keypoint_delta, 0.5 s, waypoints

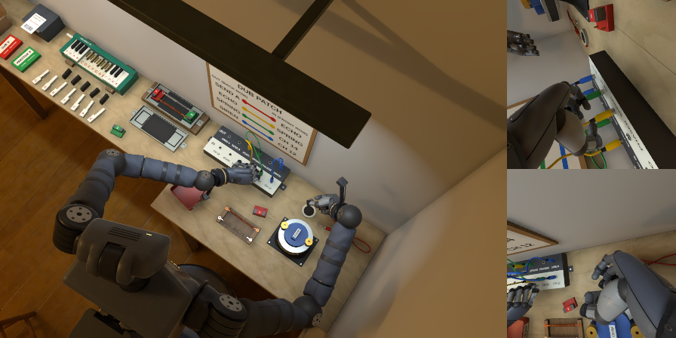R 226 1454 460, -77 60 24, 63 63 45, 13, tips 18 27 107, 18 66 108, 7 43 74, -10 40 66, -21 39 60. L 18 1560 628, 38 46 80, -89 -7 46, 14, tips 16 -28 106, 17 -68 107, 7 -44 69, -10 -41 62, -22 -41 55. Base. Camera 1647, 2 93 37, 100 -2 0

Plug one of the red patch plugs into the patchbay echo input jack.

R500501500t500500500m500500500r500500500l500500500 L486478471503500498495499502t500500500i500501501m500501505r500500503l501502504 B500500500
